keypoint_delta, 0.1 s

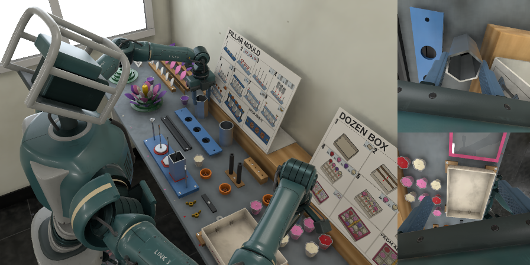R 193 761 490, 0 100 0, -66 0 -75, 110. L -2 911 1239, 0 100 0, 91 0 42, 49. Base. Camera 992, -1 66 75, 100 1 0

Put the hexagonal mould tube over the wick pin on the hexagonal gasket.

L500494500491500496509500504 B500500500
